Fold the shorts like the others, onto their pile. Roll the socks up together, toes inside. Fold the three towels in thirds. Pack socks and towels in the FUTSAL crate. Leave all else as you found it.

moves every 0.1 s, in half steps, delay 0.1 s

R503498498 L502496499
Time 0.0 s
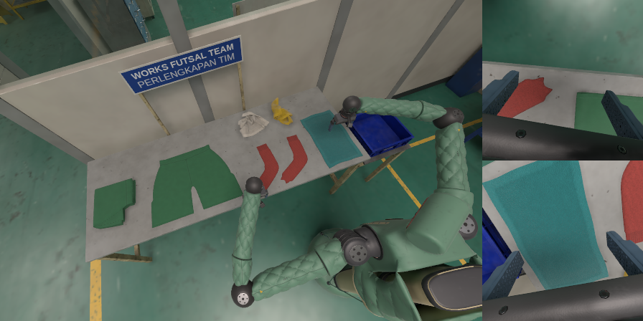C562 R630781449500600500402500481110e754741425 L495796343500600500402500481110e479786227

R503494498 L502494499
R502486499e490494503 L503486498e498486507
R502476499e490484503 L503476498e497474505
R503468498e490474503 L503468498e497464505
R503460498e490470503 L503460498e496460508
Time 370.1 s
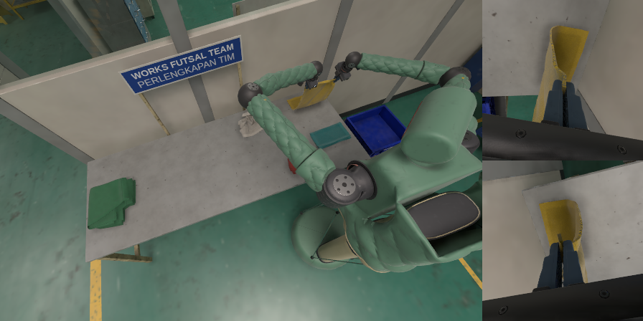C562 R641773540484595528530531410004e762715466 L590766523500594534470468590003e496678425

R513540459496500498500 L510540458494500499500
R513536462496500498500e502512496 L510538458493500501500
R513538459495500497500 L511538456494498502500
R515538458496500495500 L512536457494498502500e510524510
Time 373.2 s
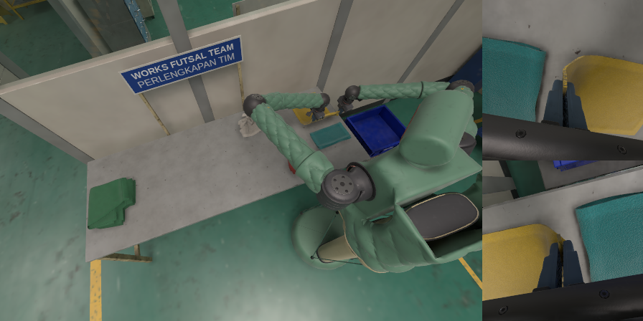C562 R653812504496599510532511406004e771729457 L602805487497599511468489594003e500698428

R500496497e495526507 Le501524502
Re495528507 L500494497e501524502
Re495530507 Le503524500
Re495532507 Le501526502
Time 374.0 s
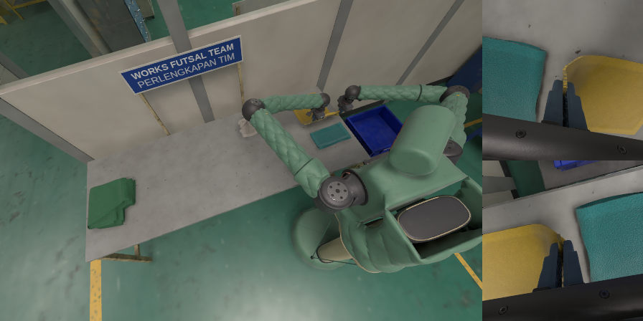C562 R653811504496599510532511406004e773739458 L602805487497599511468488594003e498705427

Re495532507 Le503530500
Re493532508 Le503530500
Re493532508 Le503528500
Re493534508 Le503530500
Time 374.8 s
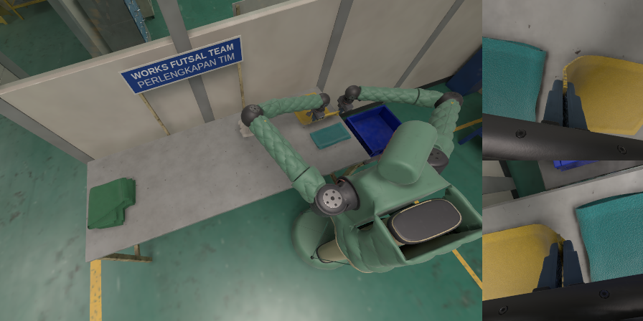C562 R653811505496599510532511406004e774750458 L602805487497599511468488594003e496712424

Re492520506 Le505520503
Re491516507 Le505518503
hold
hold
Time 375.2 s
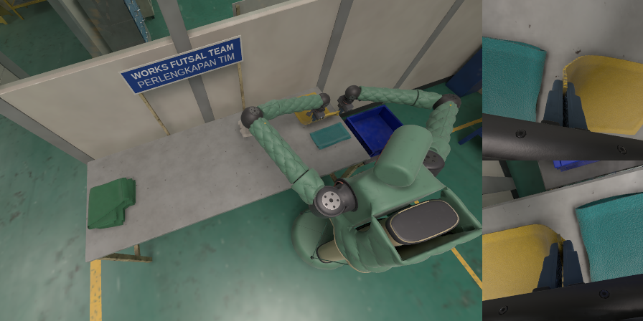C562 R653811504496599510532511406004e774753458 L602805487497599511468488594003e496714424

L498498497
L498500497
hold
hold
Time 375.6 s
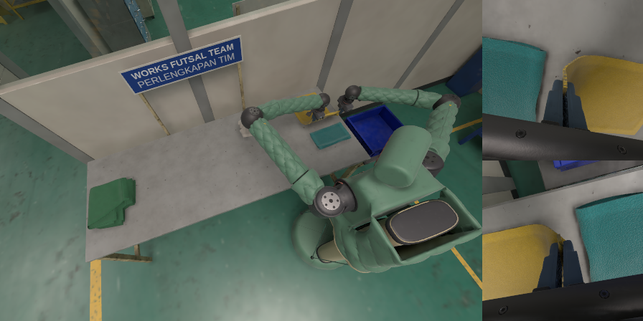C562 R653811504496599510532511406004e774753458 L602805487497599511468489594003e496714424

R499500498 L499498498497500500500
R494502502495500497500 L497502502493500498500
R492504509489500496500 L493504508489500496500
R488510517482498494500 L490510516483500495500
R488514520478500492500 L487514523478498492500
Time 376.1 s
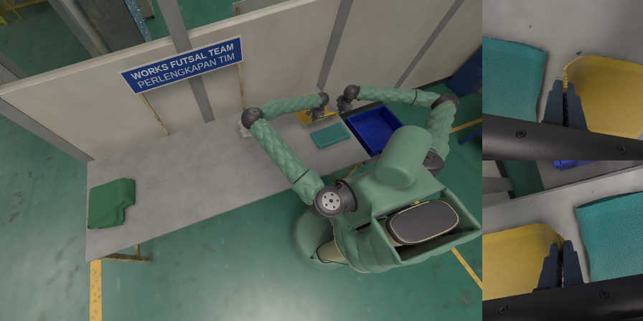C562 R652813506498600505532505405004e770754461 L601806488498600505468495595003e496717424

R486516521477500490500 L487518526475498492500
R487514523477500490500 L487518526475500492500
R487512523475500492500 L487518526475500492500
R487512523475500492500 L487516528475500492500
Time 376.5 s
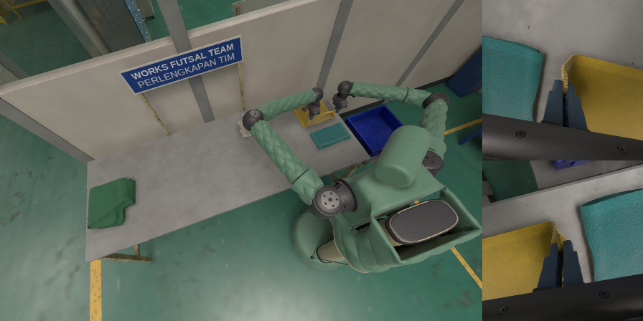C562 R649817511505599488532487406004e761756467 L599810494504599487468513594003e499725427

R489514524475500492500 L485520530475500492500
R489516524475500492500 L485522530475500492500
R487518526477500490500 L484526531477500493500e540548527
R487520526478500492500 L485526532479500493500e544544526
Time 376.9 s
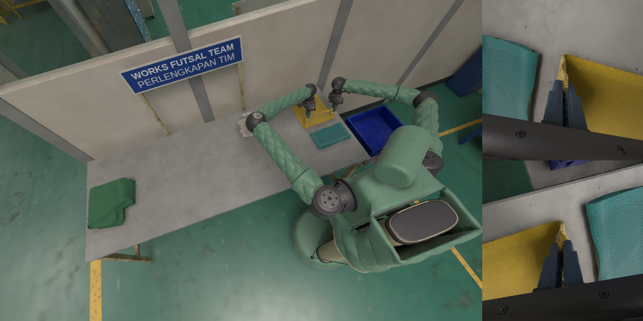C562 R647820517510595469531468410004e750759473 L596815501510595469469533589003e504734431

R487520526478500492500 L485528532479500493500e550550527
R487520526478500492500 L485530532478500492500e554556529
R487518526481500492500e433504528 L485530532481500492500
R489524524482500494500e430496531 L485534532482500494500
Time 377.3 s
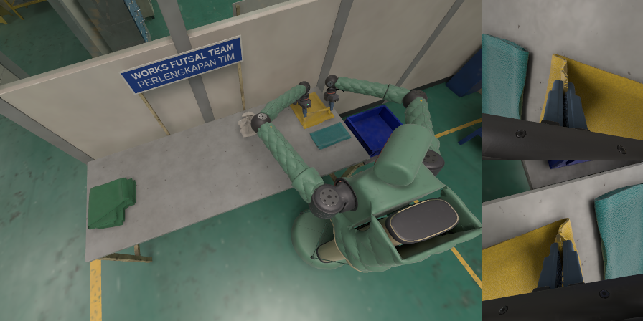C562 R644826523515588455528452417004e739761478 L593822509515588455472548583003e512743435

R487514528482500494500e426478529 L486526534482500494500
R489520524484500492500e422486527 L487530531483500495500
R488520527484500492500e415494525 L487532531483500495500
R490518526485498494500e412500524 L487530531483500495500
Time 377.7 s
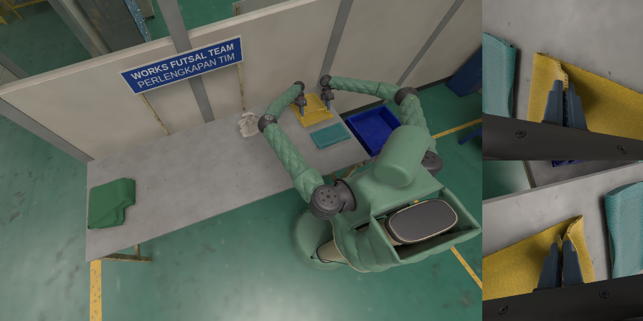C562 R642831530519580443525440424004e726756483 L590829517519580443474560576003e523751439

R491516520486498496500e423500518 L489526524486500496500
R493510513490500497500e433502515 L491520515490500497500
R495502507 L494506505496500498500
R499496498499500498500
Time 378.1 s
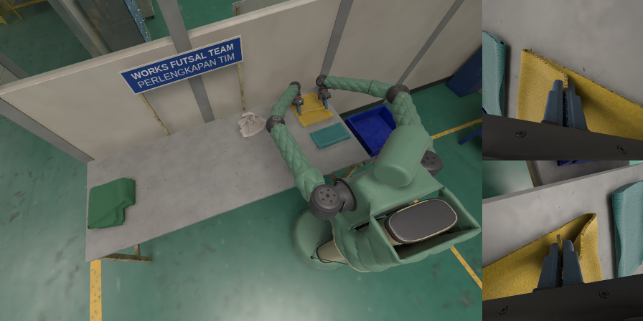C562 R640834534522574436524433430004e718754485 L588834522521574436476567570003e532756442

L499498496
hold
hold
hold
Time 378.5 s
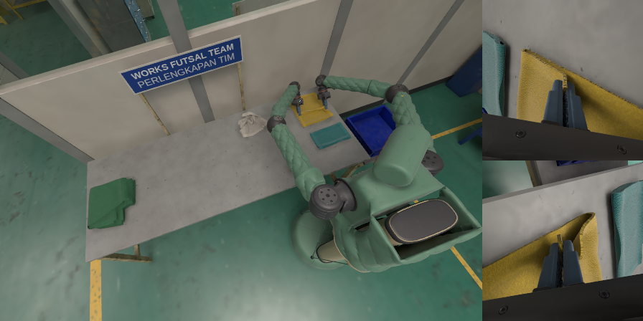C562 R640834534522574436524433430004e717754485 L588834522521574437476567570003e532757442

R499498498
R500498500
hold
hold
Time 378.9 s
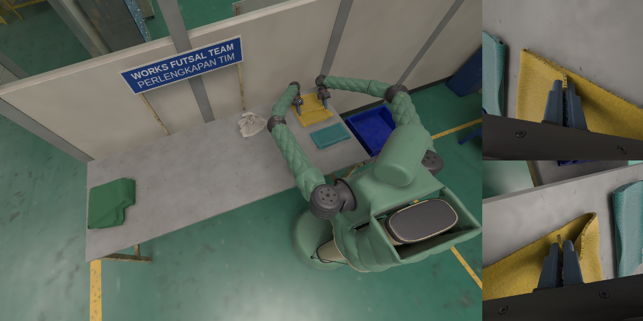C562 R640834535522574436524433430004e717755485 L588834522521574437476567570003e532757442

hold
R500494497500500500534 L499494498500500500535
R499490498501500502500 L497492500
R497486502 L495488504
R496484508503500500500 L495486507
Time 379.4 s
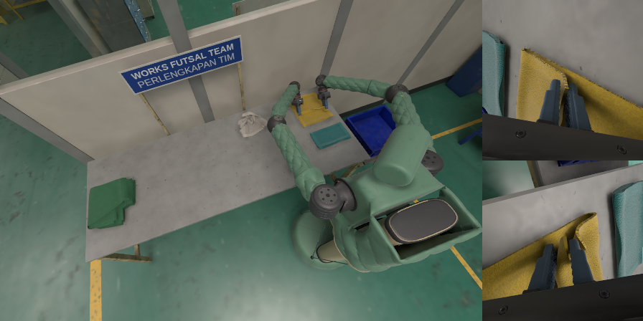C562 R640833535521574437524433430037e717754485 L588834523521574436476567570030e533756442

R495486517507500502500 L491486515507500502500
R493480526514500504500 L490482523515500506500
R487474536523500507500 L487474531525500508500
R487472538527500509500 L487472531527500509500
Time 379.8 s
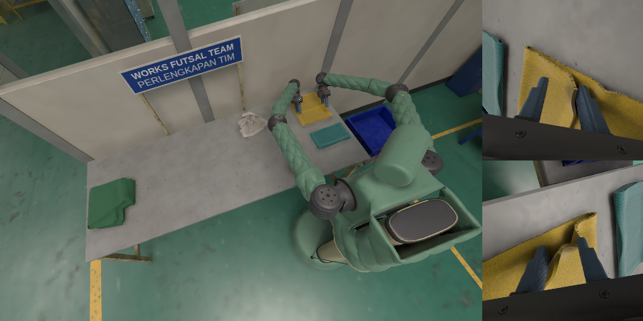C562 R639831540520579442526439425038e718751486 L586831528519579442474561575038e532752443

R490478526521500507500e484490505 L489480522519500505500
hold
L499500498
hold
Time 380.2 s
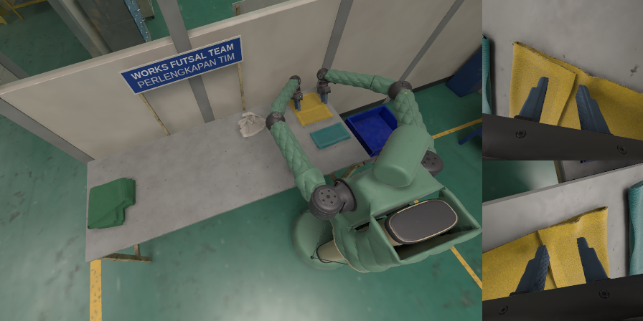C562 R637827544517586452528449419038e719748486 L585828532517585451472552581038e530750442

hold
R500496497
L501496494
L501496494
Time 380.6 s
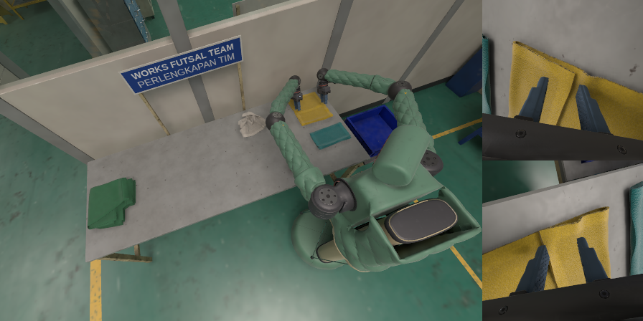C562 R638828545517586451528449419038e719748486 L585828532517585451472552581038e530750442

hold
hold
R495494509506500501500 L493494508505500503500e537504511
R490490526511500504500 L487488523512500506500
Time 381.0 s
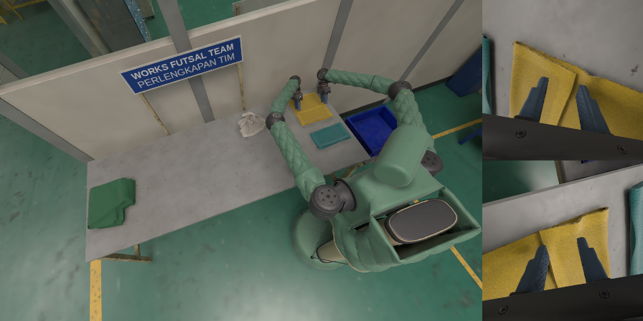C562 R638828545517586452528449419038e718748486 L585828532517586451472552581038e530749442

R484486544519500508500 L483484539521500507500
R481488559525500508500 L477488552526500507500
R476490566527500509500e453500509 L477490557529500510500
R475494568527500509500e451502509 L476496560529500510500
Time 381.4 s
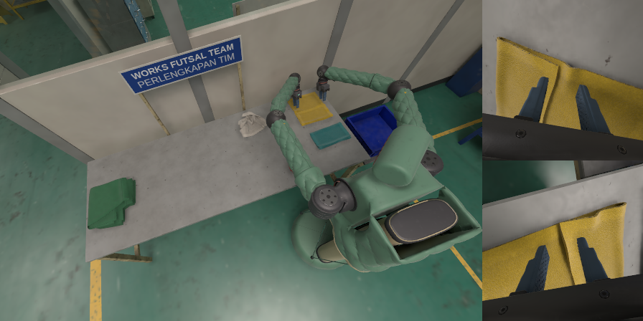C562 R634826555512593464530462412038e716746487 L581826541512593465470538588038e531745443

R473498572529502510500e449510507 L474500564529502510500
R475506571527504509500e445518508 L473506565526504510500
R475516571526504507500e437522507 L473514565525504508500
R474524567523504507500e431530507 L475526558523504507500
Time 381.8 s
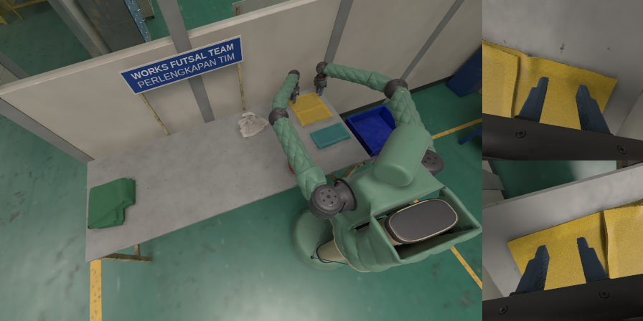C562 R629827571505598483530482406038e709747488 L576827556505598483470518594038e538745445

R480522555518504506500 L478522546519502505500
R485518535514502504500 L485518530514502504500
R494508518 L490508513
hold
